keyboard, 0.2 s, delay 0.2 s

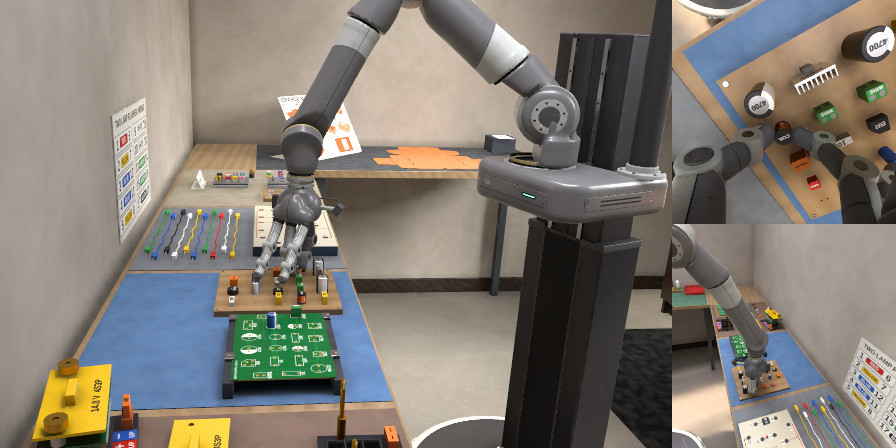R -70 493 1321, -2 100 -4, -40 -4 -92, 16, tips 0 -21 176, 30 125 157, 0 18 178, -30 120 161. Base. Camera 518, 1 29 96, 100 -3 0

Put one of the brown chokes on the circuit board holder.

> r5 x16 thumb 0 2 -1 index 0 -5 4 middle 0 -3 -1 ring 0 -6 4
